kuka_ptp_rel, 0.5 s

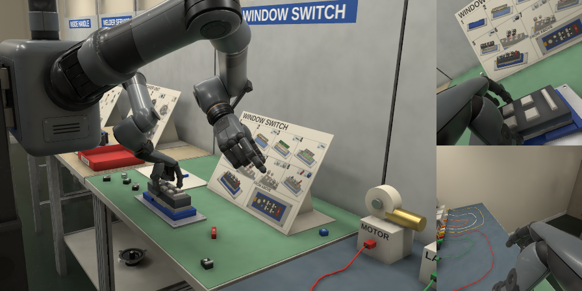R joints 115 84 -125 126 -105 106 24, 397 -377 245, 44 -46 -77, -71 -70 1, 45, tips 17 4 124, 27 88 125, 6 44 75, -13 40 66. L joints 79 41 -99 127 -147 83 -53, 370 12 63, 3 -13 -99, -99 -16 -1, 34, tips 16 -11 123, 26 -77 125, 6 -45 63, -14 -43 56. Torso joints 734. Base. Camera -178 -1046 521, 55 79 -26, 82 -57 2

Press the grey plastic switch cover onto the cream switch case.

R: PTP_REL {A1 -0.10, A2 -0.04, A3 -0.04, A4 -0.03, A5 -0.06, A6 -0.10, A7 0.05}
R: GRIP(45.2)
L: PTP_REL {A1 1.87, A2 1.51, A3 1.90, A4 1.90, A5 3.13, A6 0.91, A7 -0.72}
L: GRIP(43.7)
L: SET_thumb({thumb_x 0.1, thumb_y 10.2, thumb_z 0.1})
L: SET_index({index_x 1.3, index_y -11.7, index_z 0.2})
L: SET_middle({middle_x 0.0, middle_y 1.1, middle_z 4.0})
L: SET_ring({ring_x -0.2, ring_y 2.1, ring_z 4.0})
SET_base({forward 0.1, left 0.0, turn_left -0.05})
